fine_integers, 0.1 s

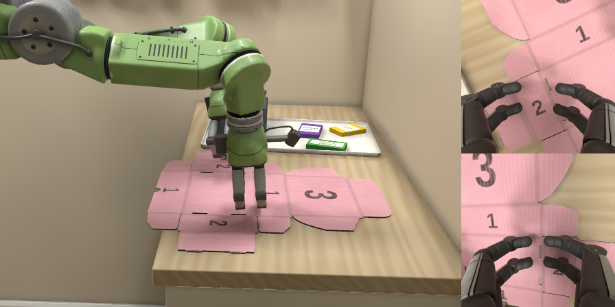R 618 -116 32, 9 17 -98, 6 -98 -17, 16, tips 18 -16 131, 18 16 131, -18 15 131, -18 -16 131. L 582 110 34, 24 -10 -96, -40 -92 0, 48, tips 18 32 130, 18 -32 131, -18 -32 131, -18 32 131. Base. Camera 643 -1129 481, -6 94 -34, 100 7 3
61751,-11560,3178,-29662,-791,-1459,1606,1842,-1590,13095,1842,1616,13056,-1842,1527,13087,-1842,-1617,13055,58158,11042,3417,30013,-6212,4027,4813,1843,3208,13035,1842,-3205,13056,-1842,-3245,13126,-1842,3198,13055,0,0,0

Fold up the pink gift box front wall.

59453,-7255,3130,-29635,-689,-257,1175,1842,-1817,12996,1842,1125,12908,-1842,1047,12889,-1842,-1126,12907,54334,8345,3250,29439,-10858,4437,4831,1843,3216,13034,1842,-3154,13044,-1842,-3187,13113,-1842,3151,13046,6,0,-2
